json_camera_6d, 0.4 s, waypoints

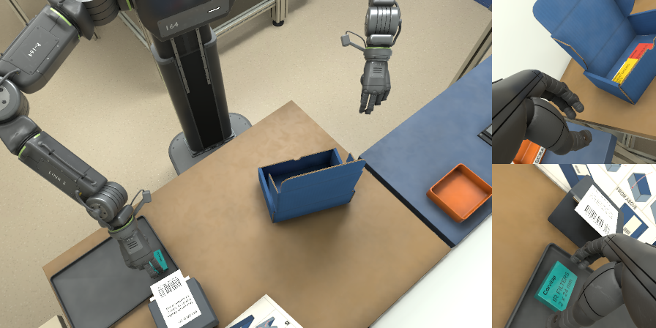R -235 233 910, 6 47 88, 48 76 -44, 68, tips 13 -1 104, 20 80 106, 5 80 105, -8 34 55, -18 33 49. L 306 -153 946, 5 62 79, 11 -79 61, 22, tips 13 -22 104, 20 -57 105, 6 -57 106, -8 -34 55, -18 -33 50. Base. Camera 938, -6 -47 -88
{"right": {"position": [-0.235, 0.233, 0.910], "rotation": [0.876, -0.447, 0.180, 0.478, 0.761, -0.439], "gripper": 0.068, "thumb": [0.013, -0.001, 0.104], "index": [0.020, 0.080, 0.106], "middle": [0.005, 0.080, 0.105], "ring": [-0.008, 0.034, 0.055], "little": [-0.018, 0.033, 0.049]}, "left": {"position": [0.306, -0.153, 0.946], "rotation": [-0.993, -0.055, 0.100, 0.105, -0.786, 0.609], "gripper": 0.022, "thumb": [0.013, -0.022, 0.104], "index": [0.020, -0.057, 0.105], "middle": [0.006, -0.057, 0.106], "ring": [-0.008, -0.034, 0.055], "little": [-0.018, -0.033, 0.050]}, "base": [0.000, 0.000, 0.000]}

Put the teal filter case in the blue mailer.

{"right": {"position": [-0.227, 0.250, 0.929], "rotation": [0.872, -0.453, 0.184, 0.485, 0.757, -0.437], "gripper": 0.064, "thumb": [0.013, 0.001, 0.105], "index": [0.020, 0.078, 0.105], "middle": [0.006, 0.078, 0.105], "ring": [-0.008, 0.034, 0.056], "little": [-0.018, 0.033, 0.049]}, "left": {"position": [0.307, -0.153, 0.946], "rotation": [-0.994, -0.055, 0.099, 0.105, -0.786, 0.610], "gripper": 0.022, "thumb": [0.013, -0.022, 0.105], "index": [0.020, -0.057, 0.105], "middle": [0.006, -0.057, 0.106], "ring": [-0.008, -0.034, 0.055], "little": [-0.018, -0.033, 0.050]}, "base": [0.000, 0.000, 0.000]}
